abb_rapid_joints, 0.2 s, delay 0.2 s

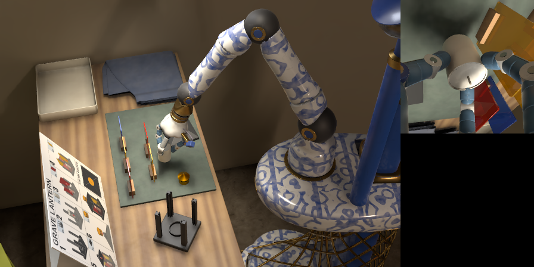R joints 36 31 21 120 -16 12 -8, 518 -122 917, 35 1 -94, 94 7 34, 39, tips 0 -29 146, 23 12 146, -25 14 147. Torso joints 576. Base. Camera 426 1212 2384, -1 -69 -73, -100 3 -1
MoveAbsJ [36.1,30.8,20.8,120.3,-16.2,12.0,-8.3], vmax, fine, tool0;
g_MoveTo 39.3;
Set_thumb [0.0,-28.9,146.4];
Set_index [22.6,12.4,146.1];
Set_middle [-24.6,14.1,146.5];
Set_torso [576.3];
Set_base [0.0,0.0,0.0];

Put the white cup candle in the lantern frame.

MoveAbsJ [16.9,17.9,12.9,124.1,-13.5,19.2,11.1], vmax, fine, tool0;
g_MoveTo 24.5;
Set_thumb [0.0,-15.4,141.6];
Set_index [6.8,4.5,139.2];
Set_middle [-6.7,3.4,138.7];
Set_base [0.2,-0.2,0.0];
